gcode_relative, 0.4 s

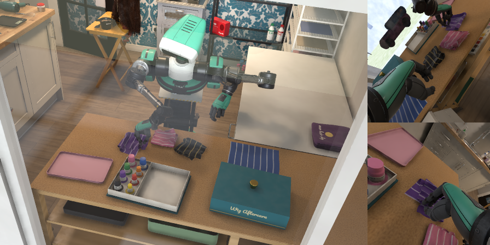R 669 -129 840, 3 0 -100, -12 -99 0, 3, tips 14 37 123, 26 52 126, 3 57 127, -10 40 64, -21 39 58. L 491 227 921, 0 0 -100, -86 51 0, 19, tips 15 -30 124, 23 -63 125, 6 -64 125, -10 -40 66, -21 -39 59. Base. Camera 2040 152 1993, -81 -5 -59, -11 99 7

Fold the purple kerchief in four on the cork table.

T1 G91 G1 X1.7 Y15.8 Z-11.7 A0.2 B-0.1 C0.0 S30.2
T1 M100 (thumb) 0.1 -3.2 -0.3
T1 M100 (index) -2.0 7.0 -0.7
T1 M100 (middle) 1.3 2.9 -1.2
T1 M100 (ring) 0.1 0.0 1.5
T2 G91 G1 X0.0 Y0.0 Z0.0 A0.0 B0.0 C0.0 S18.8
